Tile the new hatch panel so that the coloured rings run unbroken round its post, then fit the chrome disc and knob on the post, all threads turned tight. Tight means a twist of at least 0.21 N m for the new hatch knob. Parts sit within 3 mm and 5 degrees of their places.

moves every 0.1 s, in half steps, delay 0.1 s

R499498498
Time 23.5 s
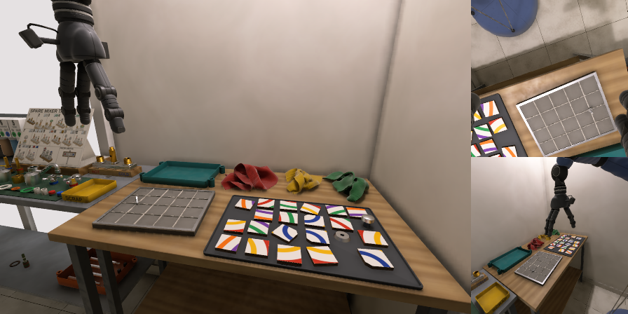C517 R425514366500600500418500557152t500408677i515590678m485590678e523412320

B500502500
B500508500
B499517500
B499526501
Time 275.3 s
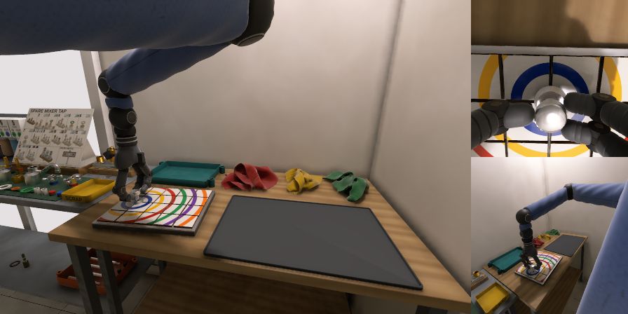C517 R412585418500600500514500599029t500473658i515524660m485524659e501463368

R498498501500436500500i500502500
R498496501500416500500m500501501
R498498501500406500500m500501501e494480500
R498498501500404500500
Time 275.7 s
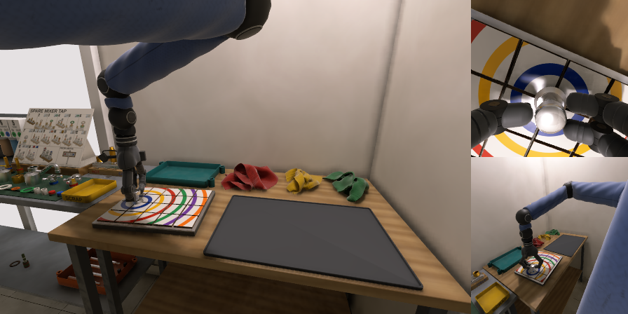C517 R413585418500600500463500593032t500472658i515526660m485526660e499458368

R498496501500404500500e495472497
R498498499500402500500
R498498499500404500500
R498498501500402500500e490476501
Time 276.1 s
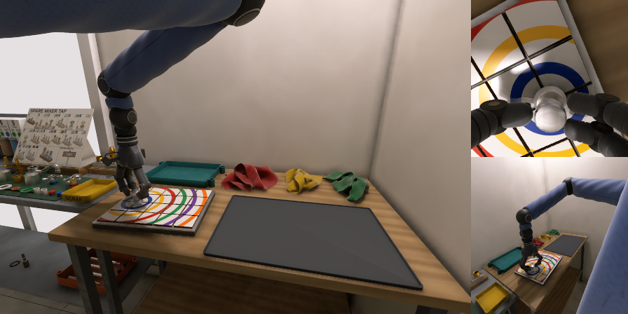C517 R413585418500600500411500545032t500472659i515527660m485526660e497453369

R498496501500402500500
R496496501500404500500e489470499
R498498501500402500500
R498498501500404500500
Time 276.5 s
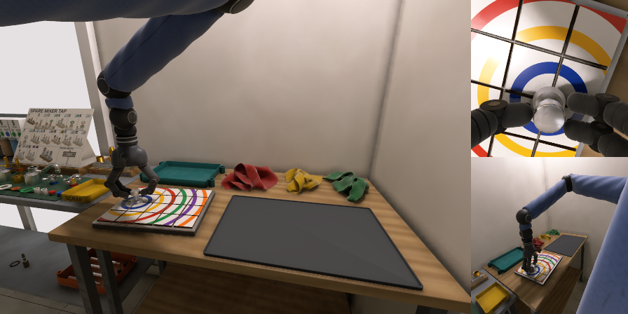C517 R413585419500600500403499474032t500472659i515527660m485526660e494446369

R498498499502402499500e487474500
R496496501502404499500
R498498501500402500500e482470501
R498498501500404500500
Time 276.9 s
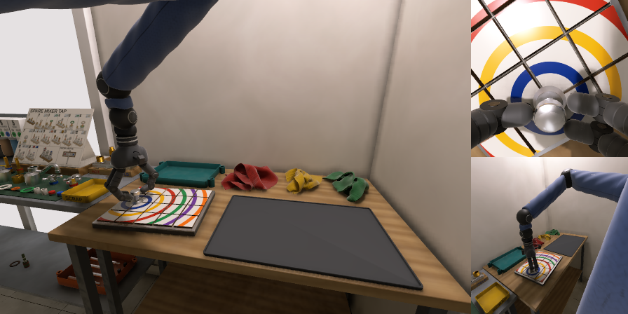C517 R412585419500600500445500417032t500472659i515527660m485526660e490440369

R498498499500402500500
R496498499500402500500e480472502
R496498499500404500500
R496496499502402499500
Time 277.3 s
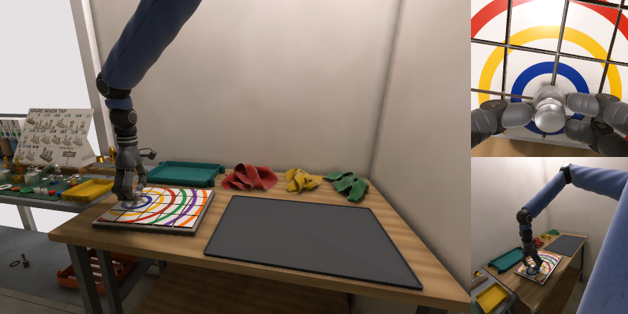C517 R413585419500600500515500401032t500472659i515527660m485526660e485433370

R498496499502402499500
R498498499500402500500e474474504
R498498499500402500500
R496496501500402500500e471470502
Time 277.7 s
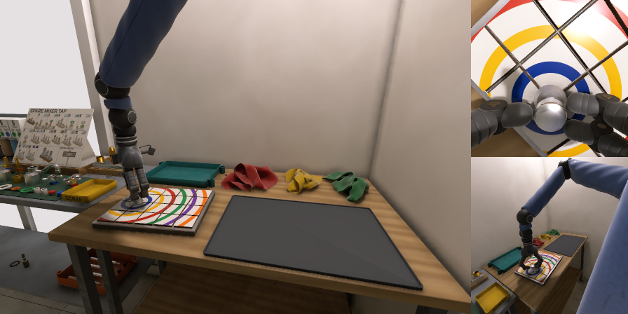C517 R412585419500600500577500436032t500472659i515527660m485526660e480427370

R498498499500400500500
R498498499500398500500
R499498498500398500500e471474500
R498496499500406500500e479482500
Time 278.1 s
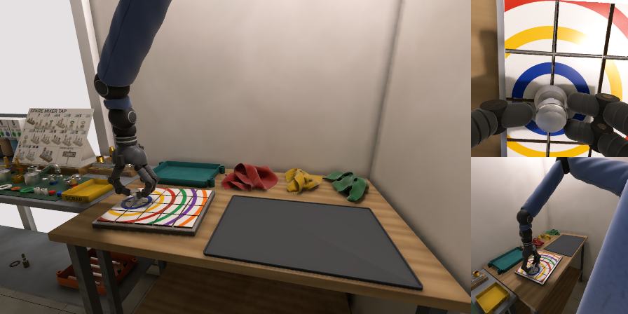C517 R412585418500600500600500506032t500472659i515527660m485526660e473421370

R498498499500424500500e509510502
R498498499500446500500
R499498498500474500500e509510502
hold
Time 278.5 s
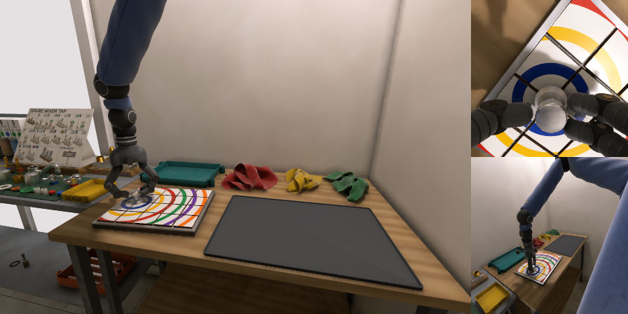C517 R412585418500600500585500553032t500472659i515527660m485526660e474421370

R496498499
hold
hold
hold
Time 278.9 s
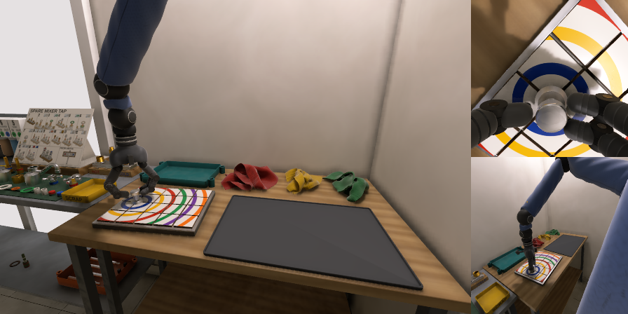C517 R412585418500600500584500554032t500472659i515527660m485526660e474421370

R500500500
hold
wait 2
R496498499500502500500t500506500i500495500m500495500
R495498497500506500500
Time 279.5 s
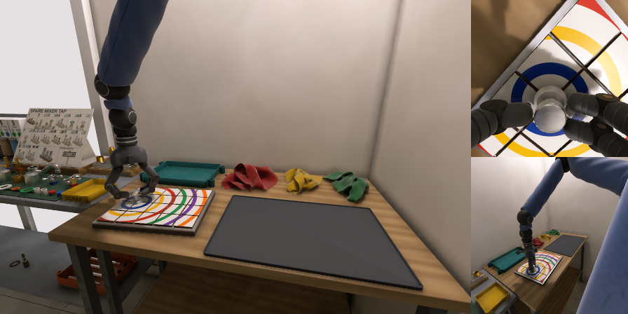C517 R412585418500600500585500553032t500472659i515527660m485526660e474421370

R498498499502506499500i500495500m500495500
R498498499502506499500t500498500i500495500m500498500
R498498499500508500500t500500499i500498499m500498499
R498498499500510500500t500506496i500495497m500494497
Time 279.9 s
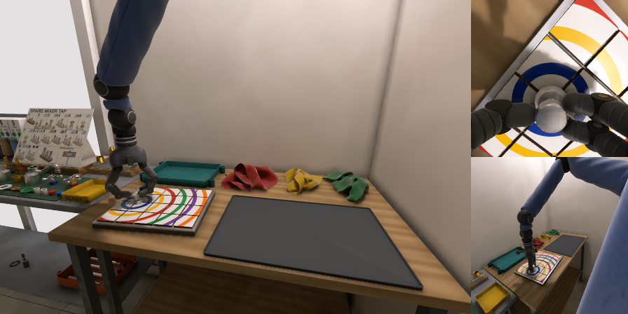C517 R412585418500600500587500549024t500475659i515522661m485522661e475422370

R498498499500528500500t500511494i500491495m500490495
R498498499500548500500t500511494i500491495
R498498501500572500500t500510496i500491496m500491497
R498496501500588500500t500511495i500490496m500490496e523526499
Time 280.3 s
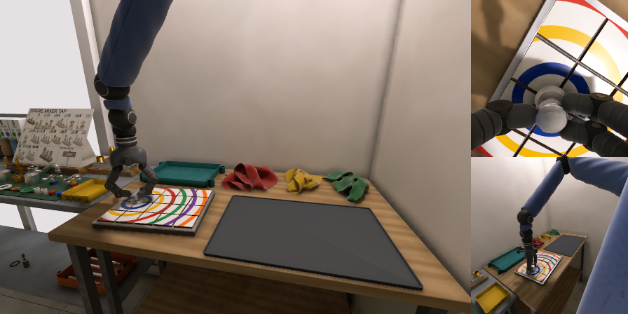C517 R412585418500600500597500525020t500477657i515521659m485520659e479426370

R498496499500596500500
R498498499499598498500
R498498499500598500500m500491496e525534501
R498498499500598500500
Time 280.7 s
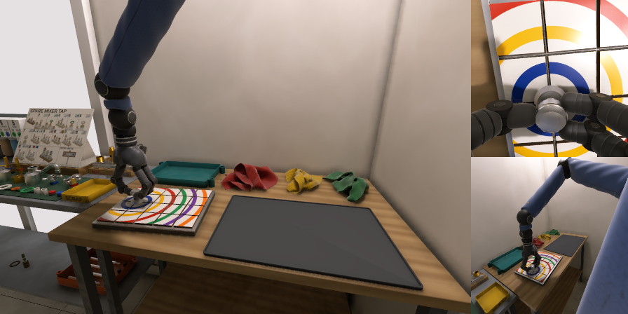C517 R412585419500600500589500455020t500477657i515520660m485519659e484431370

R498498499500596500500
R499498498500596500500e521534500
R499498498500598500500
R499498498500598500500
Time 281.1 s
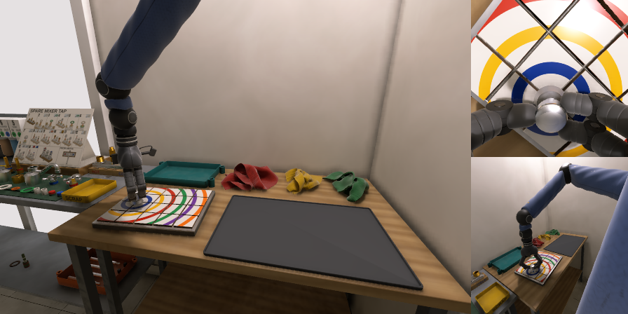C517 R412585419500600500537500407020t500477658i515520660m485519659e489438370

R499498496500598500500e520532498
R499498496500598500500
R497498497500598500500
R497498497500598500500e518532499
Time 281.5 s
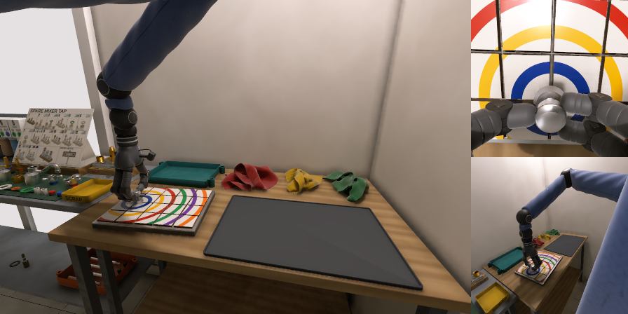C517 R413585419500600500466500406020t500477658i515520660m485519659e493445369

R499498496500598500500
R497498497500598500500e514528498
R497498497500598500500
R497498497500596500500
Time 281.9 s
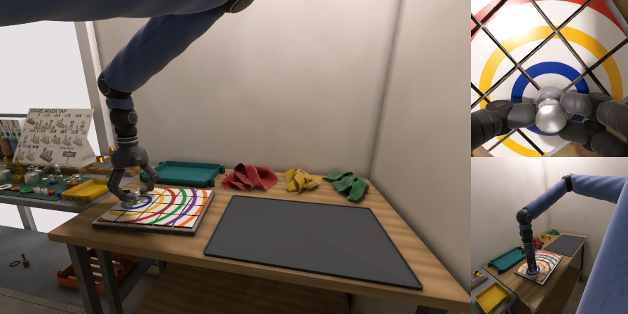C517 R413585419500600500412500453020t500477658i515520660m485519659e496451368

R497498497500596500500e516530497
R496498495500598500500
R496498495500598500500e510528499
R497498497498598501500
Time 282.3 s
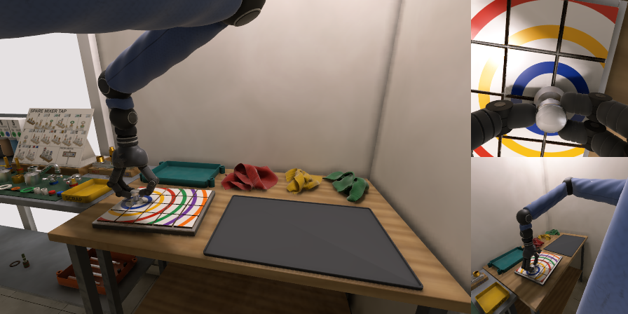C517 R413585419500600500403500523020t500477658i515520660m485519659e499456368

R495498497500598500500
R495498497500598500500e508528500
R495498497500598500500
R495498497500596500500e506526500
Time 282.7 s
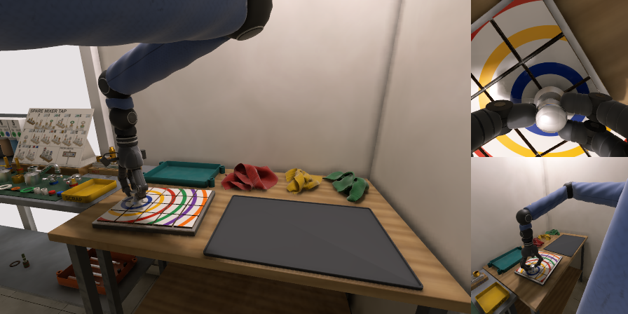C517 R413585418500600500443500582020t500477658i515520660m485519659e501462368

R495498497500598500500
R495498497500588500500e502508499
R496498499500574500500e490480503
R496498499499550498500e492476502
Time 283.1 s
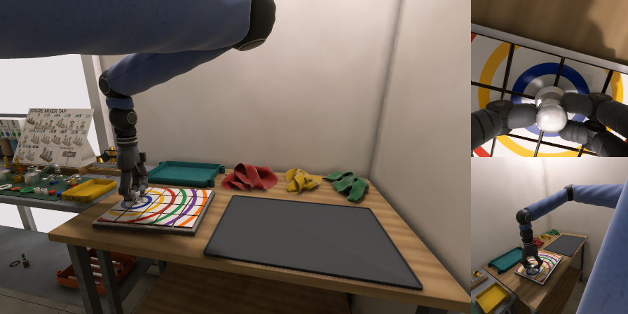C517 R413585418500600500507500600020t500477657i515520660m485519659e501463368

R496498499500524500500
hold
hold
R498498499500496500500t500509496i500492496m500493497
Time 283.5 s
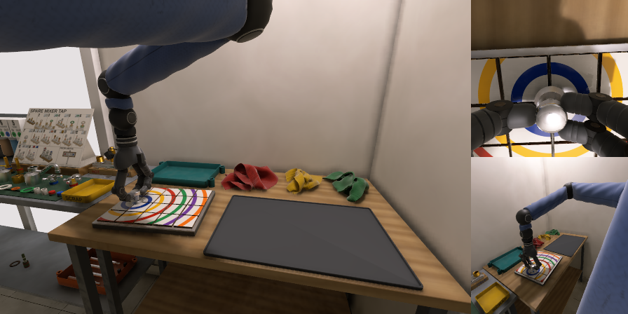C517 R413585418500600500523500597020t500477657i515520660m485519659e501462368

R498498499500494500500t500504499i500497499m500497499
R498498499499492498500t500499500i500501500m500501500
R498498499499492498500t500498500i500502500m500502500
R496500499500494500500t500497500i500503500m500503500
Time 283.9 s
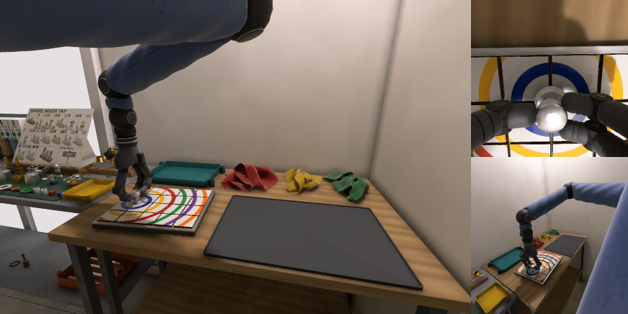C517 R413585418500600500519500598022t500476658i515522660m485521660e500461368

R498500499500490500500t500496500i500504500m500504500
R498498499500472500500t500496500
R498498501500450500500t500498500e498486499
R498498501502428499500m500502500
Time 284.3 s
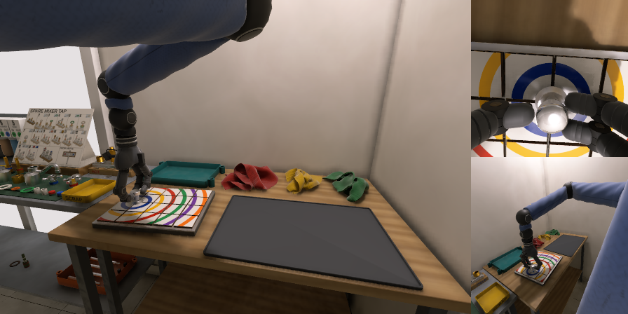C517 R412585418500600500504500600030t500472658i515525660m485525660e500460368

R498498499502412499500i500501500
R498496499500404500500e492476500
R498498501500402500500t500500501
R498498501500404500500e488476502
